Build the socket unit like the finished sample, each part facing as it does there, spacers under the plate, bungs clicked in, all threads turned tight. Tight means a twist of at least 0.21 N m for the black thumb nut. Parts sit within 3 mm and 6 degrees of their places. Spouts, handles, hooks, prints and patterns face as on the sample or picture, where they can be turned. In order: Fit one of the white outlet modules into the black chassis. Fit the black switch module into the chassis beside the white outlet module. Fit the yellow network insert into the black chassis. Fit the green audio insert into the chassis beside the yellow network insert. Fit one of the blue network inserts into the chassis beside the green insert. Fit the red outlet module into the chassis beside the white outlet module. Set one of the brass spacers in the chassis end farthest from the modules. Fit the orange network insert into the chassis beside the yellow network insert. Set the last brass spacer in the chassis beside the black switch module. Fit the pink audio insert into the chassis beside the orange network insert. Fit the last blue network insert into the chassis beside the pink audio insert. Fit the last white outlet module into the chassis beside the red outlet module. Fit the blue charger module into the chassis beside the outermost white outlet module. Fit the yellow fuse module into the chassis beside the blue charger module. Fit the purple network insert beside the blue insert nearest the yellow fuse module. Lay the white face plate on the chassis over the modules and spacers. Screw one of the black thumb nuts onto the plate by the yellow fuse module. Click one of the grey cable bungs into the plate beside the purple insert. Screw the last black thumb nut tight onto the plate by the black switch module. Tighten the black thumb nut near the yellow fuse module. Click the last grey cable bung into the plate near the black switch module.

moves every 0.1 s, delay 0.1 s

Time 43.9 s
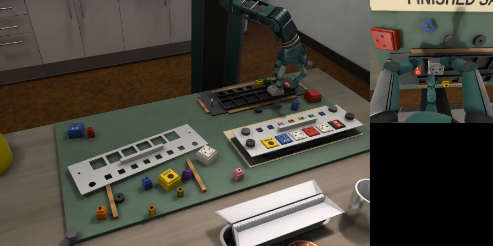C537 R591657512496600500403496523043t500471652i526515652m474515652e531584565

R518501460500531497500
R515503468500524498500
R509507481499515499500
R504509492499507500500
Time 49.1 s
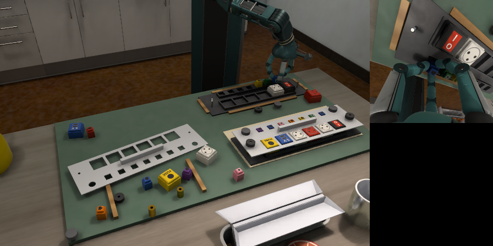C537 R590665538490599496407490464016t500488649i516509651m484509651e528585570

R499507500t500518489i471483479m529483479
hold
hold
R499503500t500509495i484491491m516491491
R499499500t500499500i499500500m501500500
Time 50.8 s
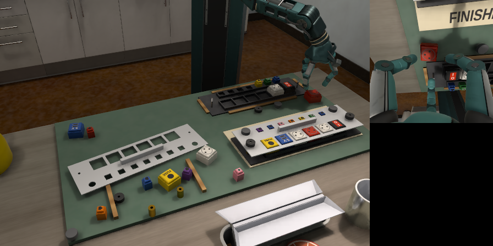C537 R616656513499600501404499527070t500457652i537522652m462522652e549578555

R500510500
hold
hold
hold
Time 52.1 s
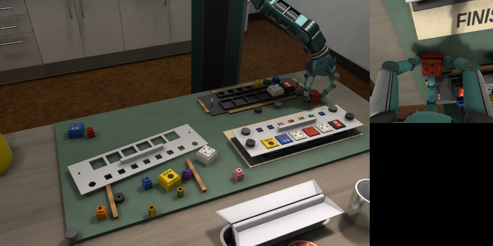C537 R618667512500600500405500531044t500468652i529517652m477513650e556574550

Rm522488487
Rm520488488
Rm520489489
hold
R500500500
R500495500
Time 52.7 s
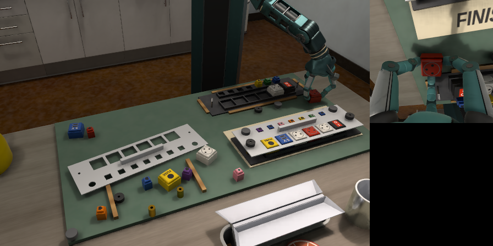C537 R618667512500600500405500530041t500469651i528516652m480512649e556574550

R499488500501499500500
R494475500501493500500
R486467500500486500500i469480482
R476471500500476500500i469480482
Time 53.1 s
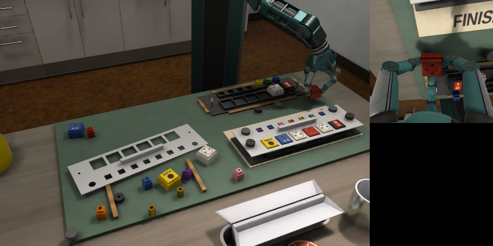C537 R616660512500600500403500524041t500469651i528516652m480512649e552576553

R469482501500469500500i469480482
R466492500501464500500i469480482m519489490
R465498500501461499500i469480482
R465500500501460499500i469480482
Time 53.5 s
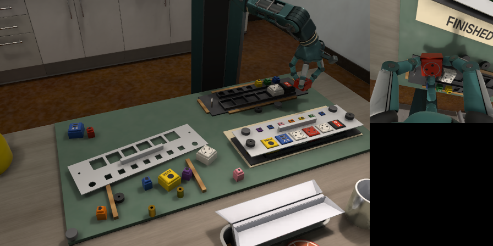C537 R604653512500600500402500481041t500469651i528516652m480512649e542580555

R464500501500461499500i469480482
R463500500500461499500i469479482
R463500500500461499500i469479482
R463500500500461500500i469479482
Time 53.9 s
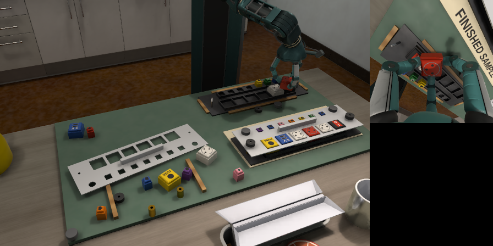C537 R589653513503600501427502432041t500469651i528516652m480512649e537581553

R464501500498461500500i470479482
R465504500496463499500i470479482
R469508501495467498500i470479482
R480514501499479500500i470479482
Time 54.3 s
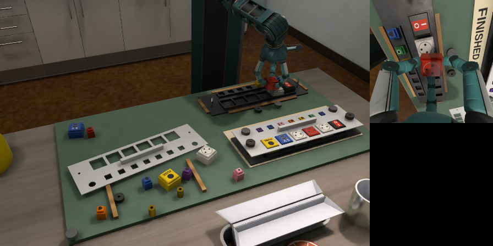C537 R575654513505600498471500404041t500469651i528516652m480512649e535581552

R492518500502491503500i470478482
R500516498503498504500i470478482
R501512499i470478482m519490490
R501506499501501501500i470478481
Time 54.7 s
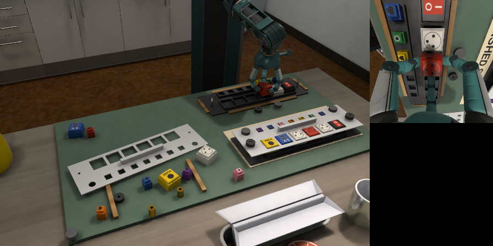C537 R571661513503600501485501401041t500469651i528516652m480512649e536580549

Ri470478481
Ri470478482
Ri470478482
Ri470478482m518490491
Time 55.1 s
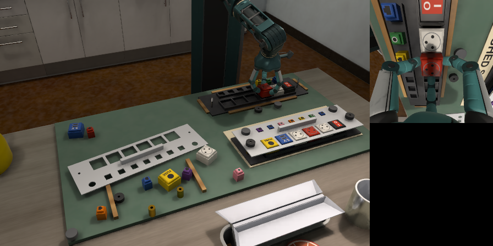C537 R571662513502600501484502401041t500469651i528516652m480512649e537579548

R500500500i470478481
Ri470478481m518490491
Rt501525488i470477481m518490491
Ri470477481m518490491
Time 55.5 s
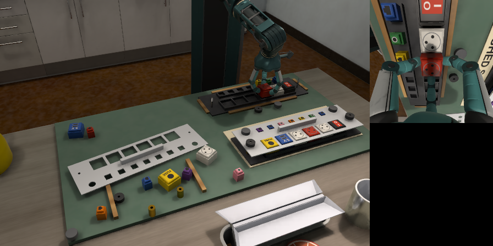C537 R571662513502600501484502401041t500469651i528516651m480512649e537579548

R500501500i470477481m518490491
R500502499i470477481m518490491
R500505499i470477481
R500508500i470477481m518491492
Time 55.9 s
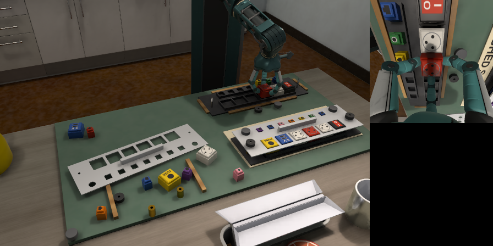C537 R571662513502600501484502401041t500469651i528516651m480512649e537579548

R500512500i470477481
R500513500i470477481m517491492
R500511500t501525489i470477481m517491492
R499507500500500500500t501525489i470477481m517491492
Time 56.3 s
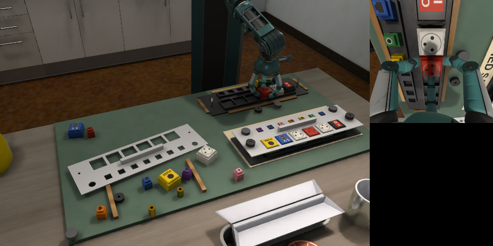C537 R572666513503600501484502401041t500469651i528516651m480512649e538578546

R499507501t500524490i469482484m522488487
hold
hold
R499503501t500513496i483490494m511494495
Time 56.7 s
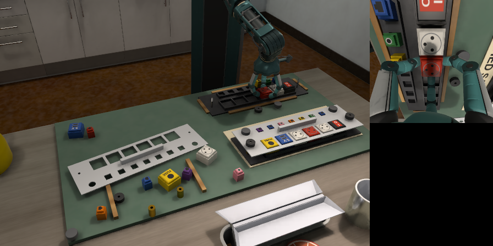C537 R571666513504600501484502401041t500469651i528516651m480511649e538578546

R500500501t500501500i499500500m500500501
R500497500t500499500i501500500m499500500
R500494500500500500500t500499500m499501500
R500487501499500499500t500499500i500500499m499501500
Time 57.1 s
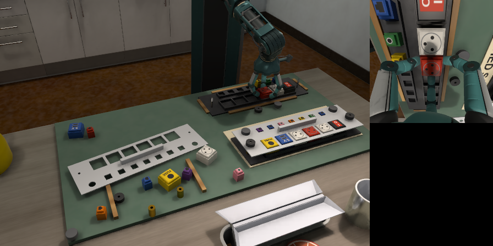C537 R571665513503600501484502401045t500466652i530517652m479512650e537579546

R500479501497500498500t500498500i501501500m498501500
R499474501494500495500t500497499i502501500m497502500
R499473501492500493500t500497500i503502501m492505502
R499478501492500493500t500497501i503502501m491505503
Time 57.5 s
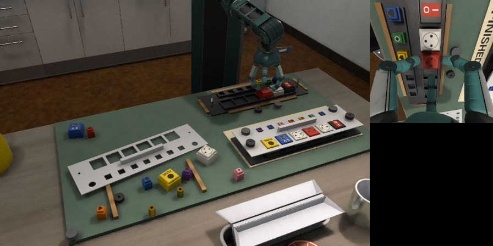C537 R571656513508600496484497401050t500464651i531518651m476514650e534581553

R499484501493500495500m492505502
R499492501496500497500m495503501
R500497500
hold
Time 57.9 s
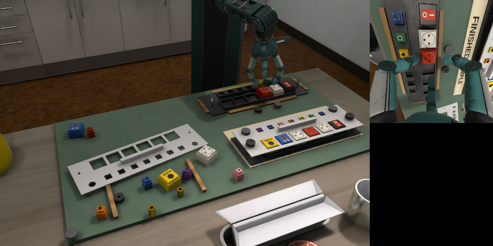C537 R571651513514598487483490402060t500461652i533519652m467519652e529584561

hold
B500500499
B502500494
Rt500499500 B506500484
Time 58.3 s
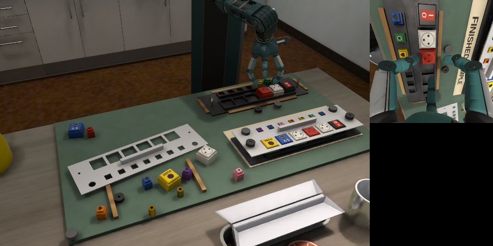C537 R571651513514598488483490402060t500461652i533519652m467519652e529584560

B512500472
B516500463
R498501498 B520499455
B524499446
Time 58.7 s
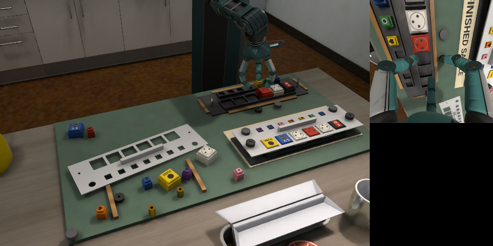C537 R561650505513598486474490404061t500460652i533519652m467519652e525584557

B527499439
B529499435
R499500500 B531499428
B532498423
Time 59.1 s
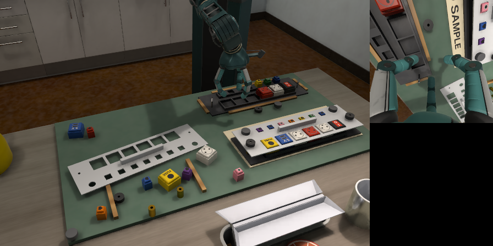C537 R538651489510598484456490411061t500460652i533519652m467519652e513584548

B532498421
B531498422
B531499426
B529499428
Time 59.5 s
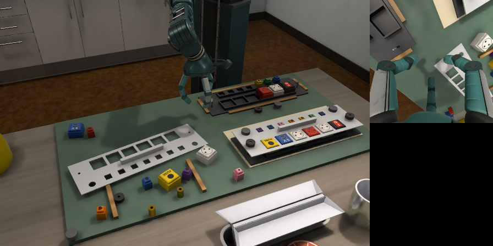C537 R507651478506598482436490424061t500460652i533519652m467519652e497584541

B527499433
B523499439
B520499448
B516500458
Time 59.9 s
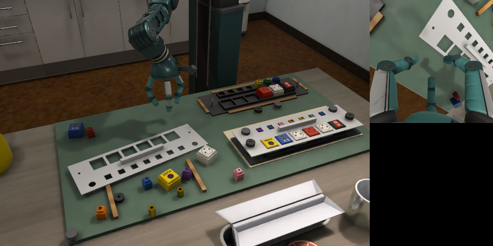C537 R481651474503598482423490437061t500460652i533519652m467519652e482584537

B512500468
B507500480
R502500500
B501500500
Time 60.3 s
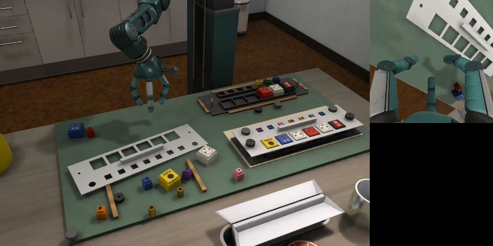C537 R470651473501598481418490443061t500460652i533519652m467519652e474584537

B503500508
B506500517
B508500526
R499500499 B510500534
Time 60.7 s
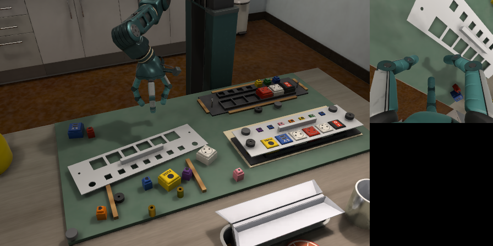C537 R472651472501598481420490441061t500460652i533519652m467519652e474584536

B513501541
B515501548
R501500500 B517501554
B518501560
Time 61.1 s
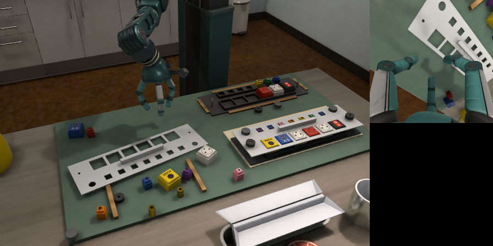C537 R478651467504598482428490432061t500460652i533519652m467519652e473584531

B520501566
B521502572
B523502576
B525502581
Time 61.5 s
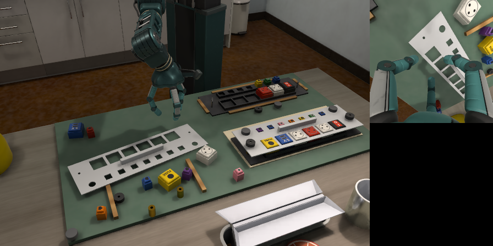C537 R489651461507598483441490420061t500460652i533519652m467519652e472584524

B526502583
B527503588
R501500500 B527503590
R501500500 B528503590
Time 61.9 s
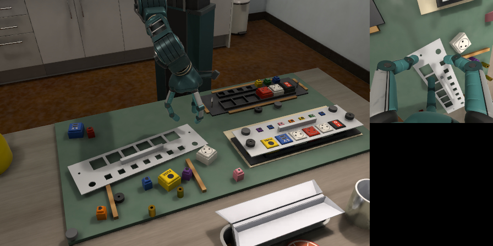C537 R503651456511598485462490408061t500460652i533519652m467519652e472584513

B528503589
B528503590
B528503590
B528503589
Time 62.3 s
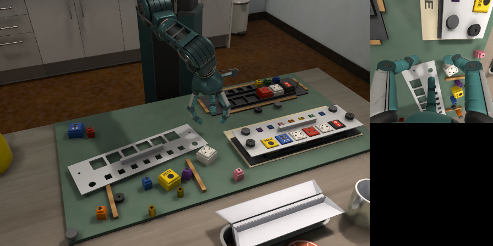C537 R521651455514598488487490401061t500460652i533519652m467519652e476584502

B527503586
B526503584
B525503581
B525503578
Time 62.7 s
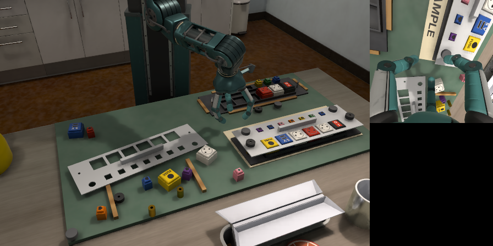C537 R537651459517598492511490401061t500460652i533519652m467519652e482584493

B524503573
B522502568
B520502564
B519502560
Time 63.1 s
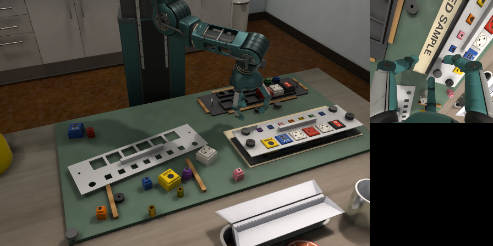C537 R550651464518598496532490406061t500460652i533519652m467519652e489584486

B517502555
R500500500 B515502548
B512502541
B511502535
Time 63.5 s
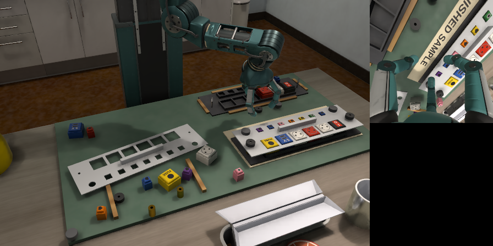C537 R558651470519598498546490412061t500460652i533519652m467519652e495584482

B508501528
B506501521
B504501514
R499499499
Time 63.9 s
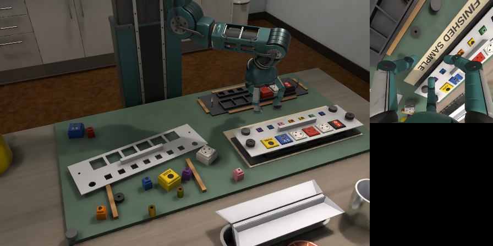C537 R562651473519598500552490415061t500460652i533519652m467519652e498584480

hold
hold
R500500501
hold
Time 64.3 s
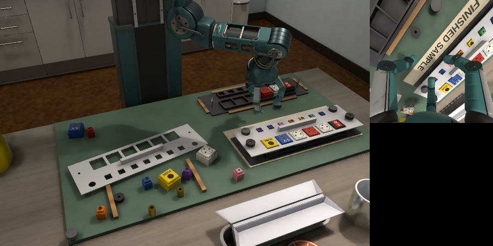C537 R562650472519598500552490415061t500460652i533519652m467519652e499584480

hold
hold
hold
R499494500499500495500 B500500500
R497486498499502490500
